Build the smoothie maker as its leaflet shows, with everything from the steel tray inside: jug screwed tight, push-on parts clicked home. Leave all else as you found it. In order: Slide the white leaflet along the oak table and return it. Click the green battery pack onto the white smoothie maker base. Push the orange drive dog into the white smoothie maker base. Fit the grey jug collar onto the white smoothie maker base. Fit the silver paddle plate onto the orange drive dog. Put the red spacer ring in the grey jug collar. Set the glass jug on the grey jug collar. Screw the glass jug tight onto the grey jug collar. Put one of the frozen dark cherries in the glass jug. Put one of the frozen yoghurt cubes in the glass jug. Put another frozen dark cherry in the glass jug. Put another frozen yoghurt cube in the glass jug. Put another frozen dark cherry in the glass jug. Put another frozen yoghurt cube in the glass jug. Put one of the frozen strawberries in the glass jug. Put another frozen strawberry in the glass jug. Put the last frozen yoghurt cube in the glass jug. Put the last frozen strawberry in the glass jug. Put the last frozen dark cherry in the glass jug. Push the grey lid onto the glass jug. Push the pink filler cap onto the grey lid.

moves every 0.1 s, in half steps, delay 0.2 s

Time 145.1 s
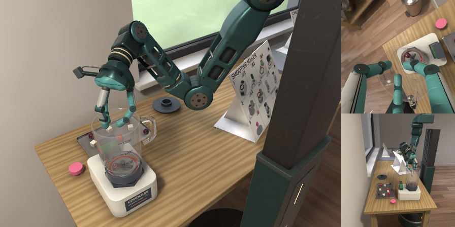C537 R459611390484591461535542584028t500475652i518511651m482510651e520614429

hold
hold
hold
R500498500
R497484500
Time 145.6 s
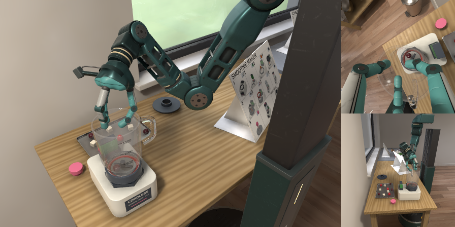C537 R459611390484591461535542584037t500473653i523513652m477514652e520614429

R494470501
R485458503504496501500
R470456510513492500500
R437466519524482498500
R410484529531472499500
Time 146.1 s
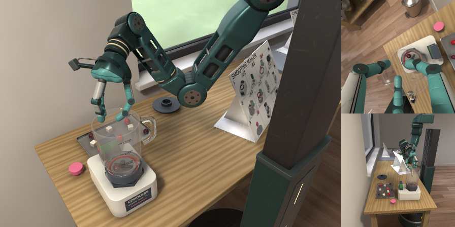C537 R457604390484591463533540585037t500473653i523513652m476514652e514611429

R397510532532466502500
R400536534529462505500
R413564531527458508500
R427582529525452510500t500497500i503502501m498501501
R441592527523448513500t500496500i504503501m496502501
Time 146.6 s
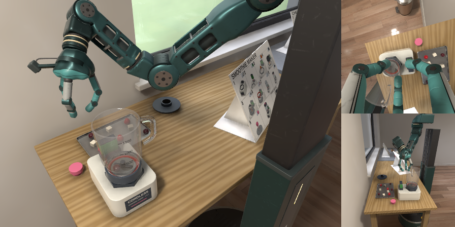C537 R436605397491598482510519598037t500473653i523513652m476514652e493594427

R449592526520444513500i504502500m497502500
R459588527519440512500
R468580528519434512500
R478568531517430511500
R488556531517426511500
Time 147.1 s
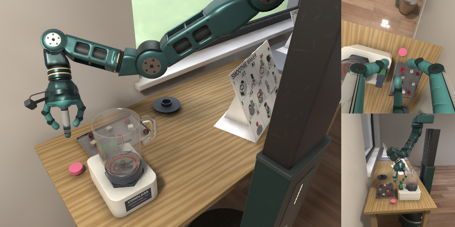C537 R419629406486599497457496590045t500469653i527515652m473515653e486584427

R497546533516422512500
R504540534514418511500
R507534536514416508500
R507530536515416507500
R509528535514416505500
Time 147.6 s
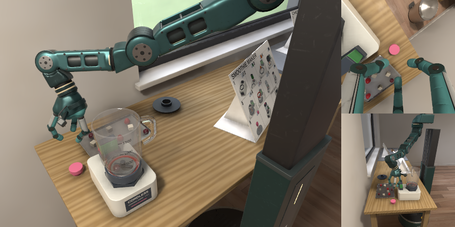C537 R417643415477597498410480539046t500469653i527516652m473515652e480574426

R509526535515414504500
R508526532516414502500
R507526531514412501500
R507526531514412501500
R507526531514412498500
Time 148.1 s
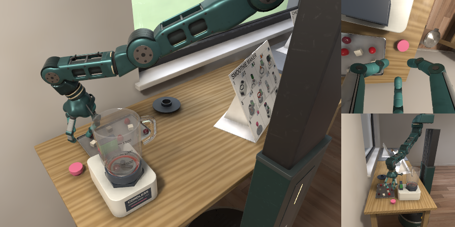C537 R419650424477597492410476463046t500469653i527516652m473516652e481575426

R504526528514412498500
R501526528512412497500
R501528528511412499500
R500528530511412499500
R500530530511412499500
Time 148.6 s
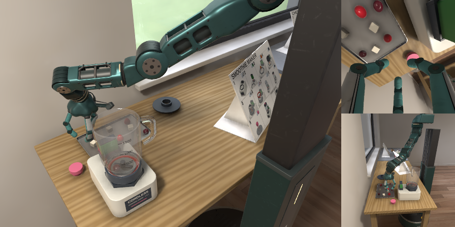C537 R420657432488599488466485407046t500469653i527516652m473516652e486584426

R498530529510412500500
R498530529507412501500
R498530529507414501500
R500532530509414502500
R499532527510416503500
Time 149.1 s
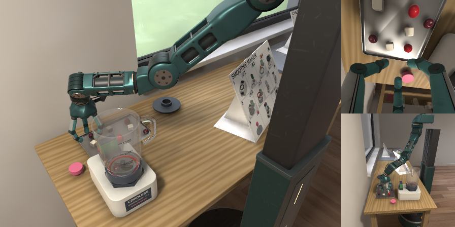C537 R420665440498600491543493410046t500469653i527516652m473516652e494594429

R500528526510424503500
R498524522508434503500
R501520516506452502500
R501512508504470501500
R502506504
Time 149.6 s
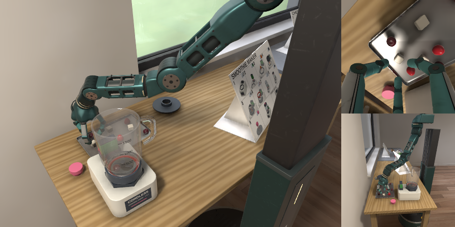C537 R420671446500600498588499453046t500469653i527516652m473516652e500601434

hold
hold
hold
R502512501
R503526502499498502500
R503536502
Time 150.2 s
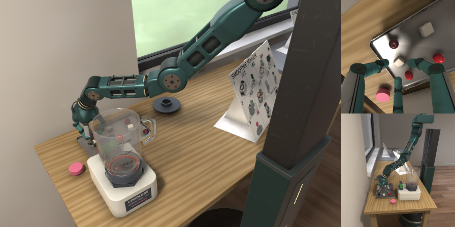C537 R420673447500600500594500465046t500469653i527516652m473516652e501601436

R502540501t500503500i498499500m502499500
R500530500t500509500i493496500m507496500
R500516500t500513500i490494500m510494500
R500506500t500513500i490494500m511494500
R500502500t500506500i491495500m505497500
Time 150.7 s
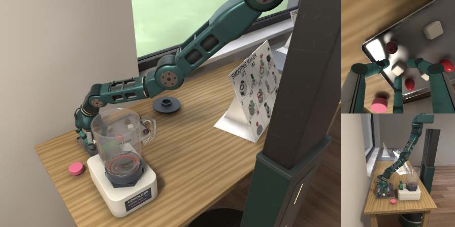C537 R421681448500600500594500466044t500470653i526515652m474515652e498599436

Rt500504500i499499500
Rt500503498i495497497m505497497
R500504500t500507496i491495495m511494494
Rt500509495i487493493m514492493
hold
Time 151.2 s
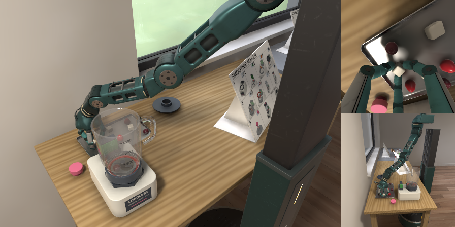C537 R421682448499600500594500466022t500483653i518510653m482510653e498598436

Rt500506498
R500500500t500503498i488494494
R500494500i488494494m512494494
R500486500t500503498i488494494m513494494
R498466499i487494494m513494494
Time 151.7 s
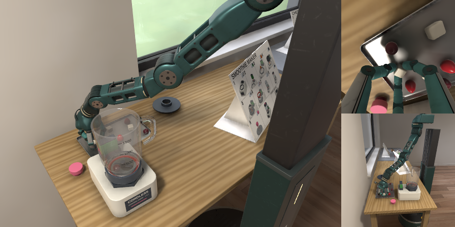C537 R421682448499600500594500466018t500487651i517510652m484509652e498598436

R501448496t500503499i487494494m513494494
R508422483i487494494m513494494
R516406469501498498500i487495494m513495494
R523394454501496498500i487495494m513495494
R524390446501496498500i487495494m514495494
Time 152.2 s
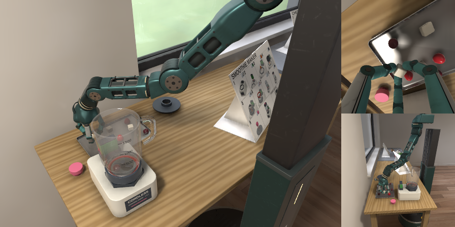C537 R421671446499600500594501466018t500487650i517510652m484509652e503603435

R528388438500494497500i486495494m514495494
R531388438500494497500i486495493m514495493
R532388436498494499500i486495494m514496494
R533388435500494500500i486496494m514496494
R536390434500494500500i486496494m514496494
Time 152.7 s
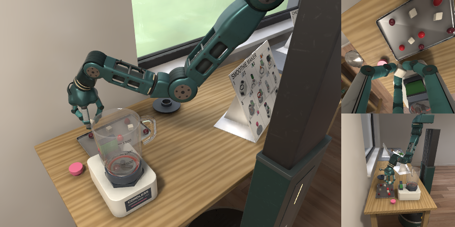C537 R428643432499600500596501470018t500487650i517510652m484509652e508607429

R537390433499494502500t500502499i486496494m514496494
R541394428499492504500i486496494m514496494
R548400426498492509500i486496494m514496494
R559418417496490512500i486496493m514496493
R571442411495488516500i486496493m514496493
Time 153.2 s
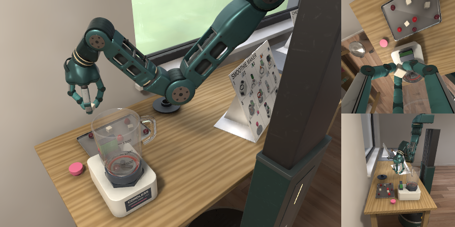C537 R437614415496600500597504476018t500487650i517510652m484509652e504603420

R579472412491488521500t500502500i486496494m514497494
R574502424490490520500i486496494m514497494
R552532449492494514500i486496494m514497494
R528552474494496508500t500501499i489497495m511497495
R509556492i496499499m504499499
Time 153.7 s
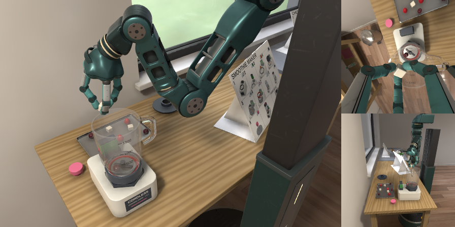C537 R453602395481598494597518484018t500486651i517510652m484509652e513607409

R501546498t500499500i501500500m499500500
R497526500t500498500m499501500
Ri501501499m499501499
Rt500497500i502501499m498501499
R501500498t500492501i505503500m495503500
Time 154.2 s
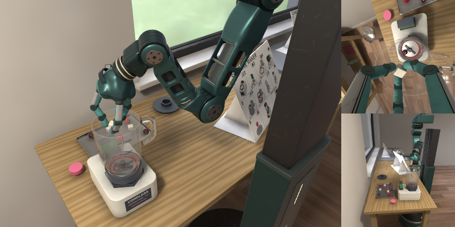C537 R458613390476597490596522486021t500486651i519511652m482510652e524614412

Rt500490501i507504501m494504501
Ri504503501m496502501
Rt500495501i501501501
hold
hold
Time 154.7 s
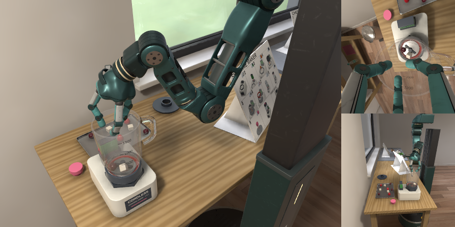C537 R458614390476597490596522486037t500475652i524514652m477514652e524614412

hold
R499484502
R499468502
R499448507500502500500
R498442519500506500500
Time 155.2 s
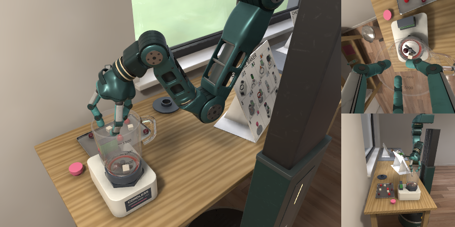C537 R458613390476597490596522486038t500473653i524514653m476514652e524614412

R494454551500516500500
R489474585500528500500t500498500i501500500m499501500
R490500614498538499500
R493524624496542495500t500499500
R502552618496546489500
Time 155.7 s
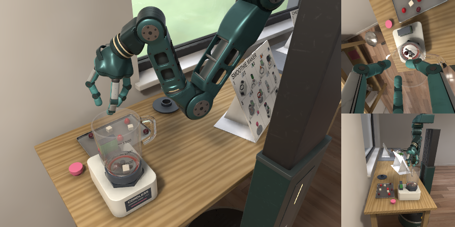C537 R457601400475596493594523475038t500473653i524514653m476514652e515609411

R509574603497548485500
R515592588499546482500
R520602579501544483500
R524608574499544484500
R523610571498542486500
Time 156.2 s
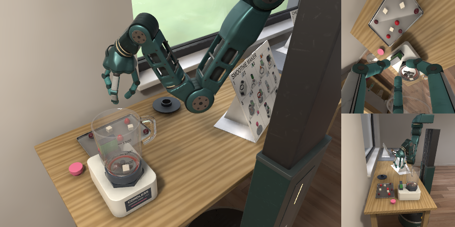C537 R458613427482598497580514442040t500472653i525514653m475514652e520614425

R525612570499542489500
R526612568500542490500
R526612568501540493500
R524610567499540494500
R525604562500538497500
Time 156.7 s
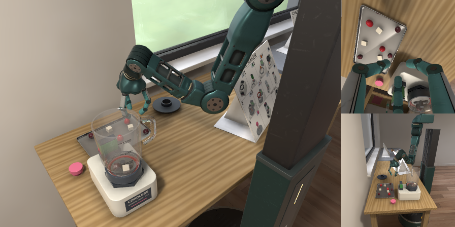C537 R465645448496600500549502413040t500472653i525514653m475514652e534619431

R523592556501534498500
R517566541501524498500
R509540525500514500500
R503518512500506500500
hold
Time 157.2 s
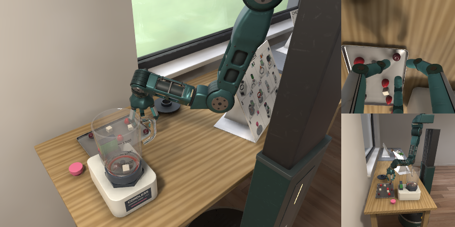C537 R471670463500600500520500402040t500472653i525514653m475514652e539621434

hold
hold
R500512500502502501500t500506500i495497500m504497500
R500526500
R501530498i495497500
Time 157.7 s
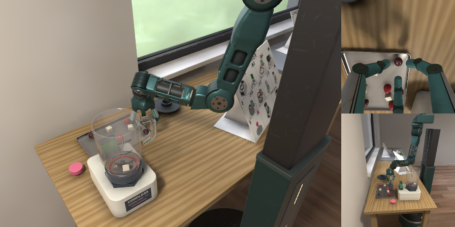C537 R471673464500600500518500402040t500472653i525514653m475514652e539621434

R501526498t500502499i497498499m503499499
R500518500t500506498i493496497m507496497
R498512499t500501500i499500500m502499500
R497506500t500499501
R496506502
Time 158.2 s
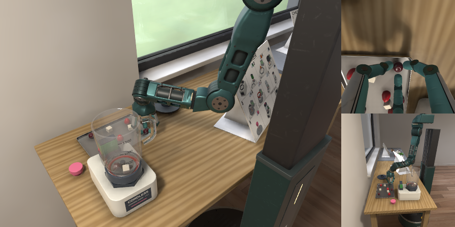C537 R471679464500600500517500401023t500480651i517510651m482510651e539621434

R496510502
R498516499t500503500i498499500m502499500
R500512500t500506500i496497500m504498500
R500506500
Rt500505500i496498500m504498500
